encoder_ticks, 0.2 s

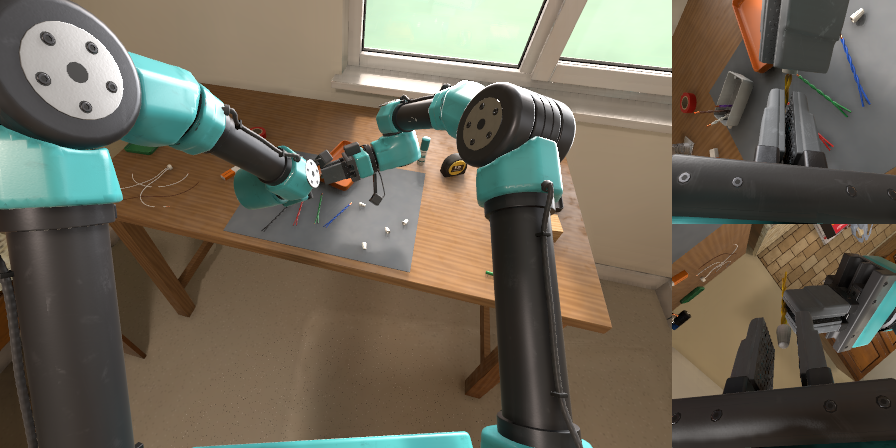R joints -4 56 72 58 76 -95, 680 -14 156, -18 96 -23, -90 -6 43, 22. L joints -20 39 115 9 -21 97, 660 33 156, 71 -42 -57, -70 -27 -66, 4. Camera 48 -4 696, 66 -3 -75, -5 -100 0
2002,2684,2862,2713,2916,963,22,1819,2489,3358,2156,1805,3148,4

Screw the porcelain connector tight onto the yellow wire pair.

1999,2686,2861,2715,2914,963,0,1819,2489,3358,2156,1805,3148,0
